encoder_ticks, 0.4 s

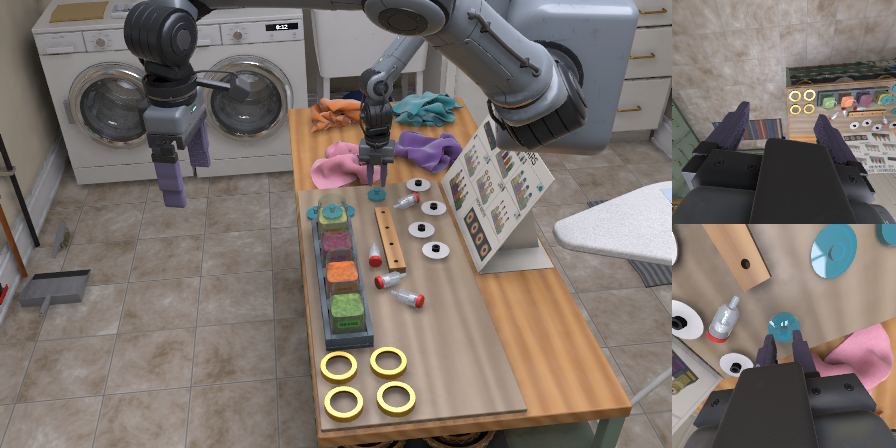R joints 65 63 -116 90 -42 -11 25, 357 -432 70, 0 0 -100, 100 0 0, 25. L joints -34 147 27 78 -78 48 114, 527 418 606, 0 0 -100, 0 -100 0, 94. Torso joints 715. Base. Camera 173 1188 1121, 15 -79 -59, -99 -16 -3
2788,2761,730,3072,1572,1919,2331,25,1665,3717,2355,2940,1161,2590,3348,94,715,0,0,2048

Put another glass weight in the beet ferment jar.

2750,2726,730,3019,1606,1930,2323,25,1665,3717,2355,2940,1161,2590,3348,94,715,0,0,2048
